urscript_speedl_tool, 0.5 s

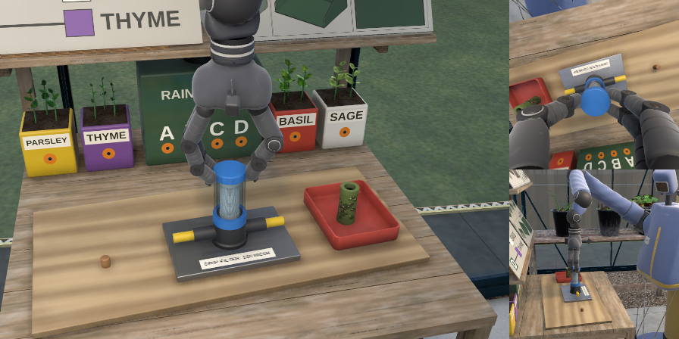R -22 486 770, 0 100 0, -100 0 3, 41, tips 0 -32 176, 15 31 178, -15 33 178. Camera 648, 1 54 84, 100 -3 0

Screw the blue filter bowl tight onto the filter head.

speedl(in_tool([0.000, 0.001, 0.001, -0.01, 0.00, 0.51]), a=5)
rq_move(211)
set_thumb([0.000, 0.000, 0.000])
set_index([0.000, 0.000, 0.000])
set_middle([0.000, 0.000, 0.000])
